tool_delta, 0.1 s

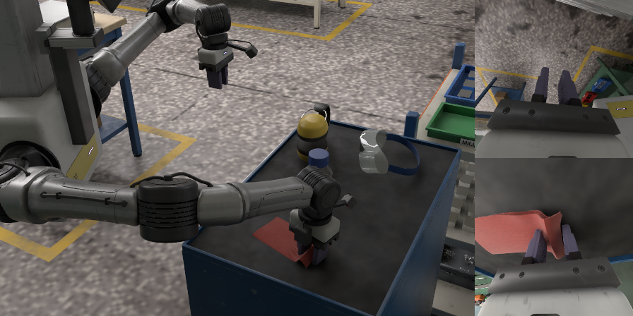R 118 849 927, -3 100 4, 71 5 -70, 30. L -87 658 1408, 0 100 0, -48 0 -88, 20. Base. Camera 863, -3 54 84, 100 5 0

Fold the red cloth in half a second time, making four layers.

R500495502500499500497 L500500500500500500500 B500500500
